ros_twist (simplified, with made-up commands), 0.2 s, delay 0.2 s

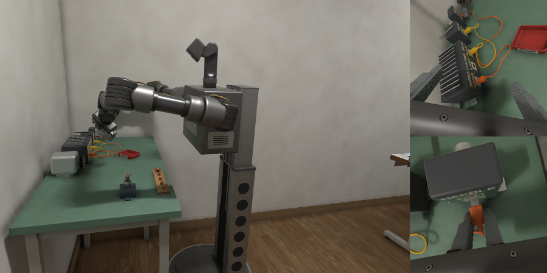R 586 -639 892, 43 0 -90, -1 -100 0, 17. L 538 -182 1040, 17 -78 -60, -65 37 -67, 110. Base. Camera 434 1203 1362, -29 -93 -25, -96 28 5

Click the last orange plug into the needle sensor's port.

right_twist: {linear: {x: 0.038, y: 0.002, z: -0.001}, angular: {x: 0.00, y: 0.00, z: 0.00}}
right_gripper: {position: 0.000}
left_twist: {linear: {x: 0.000, y: 0.000, z: 0.000}, angular: {x: 0.00, y: 0.00, z: 0.00}}
left_gripper: {position: 0.110}
cmd_vel: {linear: {x: -0.001, y: 0.000}, angular: {z: -0.01}}
